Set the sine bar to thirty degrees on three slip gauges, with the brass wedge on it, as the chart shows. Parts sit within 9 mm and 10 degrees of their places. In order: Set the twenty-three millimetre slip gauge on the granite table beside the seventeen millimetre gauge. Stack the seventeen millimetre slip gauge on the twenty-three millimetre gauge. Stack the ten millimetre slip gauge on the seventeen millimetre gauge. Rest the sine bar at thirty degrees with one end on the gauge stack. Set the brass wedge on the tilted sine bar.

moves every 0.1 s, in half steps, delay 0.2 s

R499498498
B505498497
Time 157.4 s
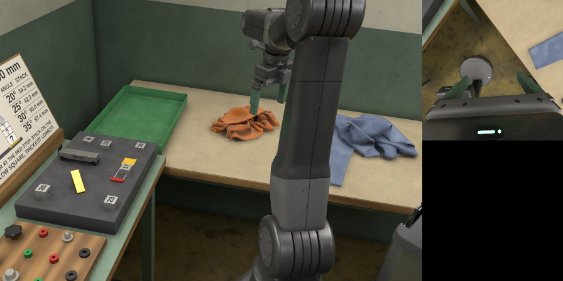C532 R549626501500600500572500570110e548537413

B516493491
B531487483
B543482476
B549479472
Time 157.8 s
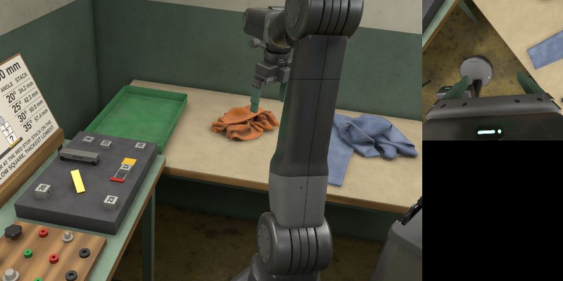C532 R550625506499600500574500568110e547537420

B548479472
B541482476
B529488483
B513494492
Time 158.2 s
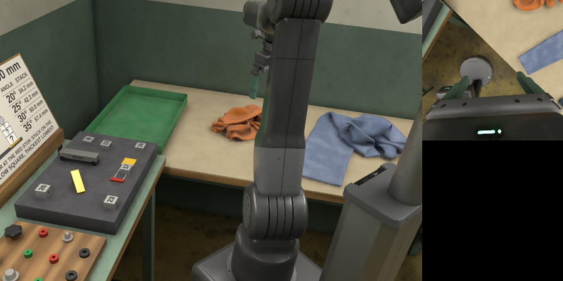C532 R553626529500600500579500562110e543537442

hold
hold
hold
hold
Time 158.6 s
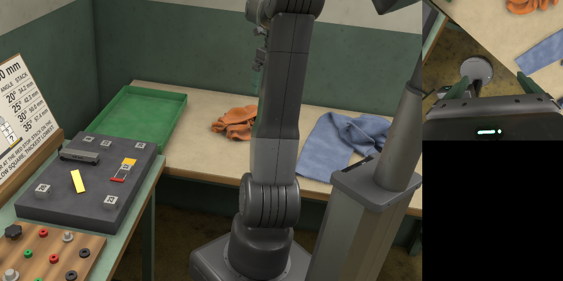C532 R554625531500600500580500561110e542537445

hold
R500500497
hold
hold
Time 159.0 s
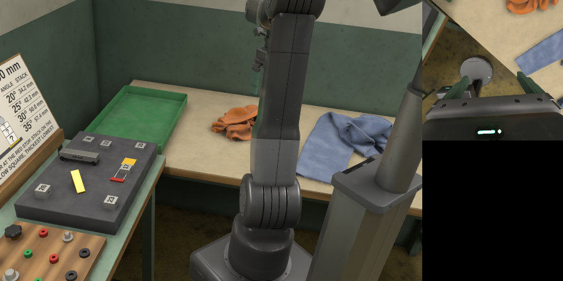C532 R554626532500600500580500561110e542537445

hold
R464506473500506500497
R427514449500510500491
R405518431502514499500
R399522428500518500488
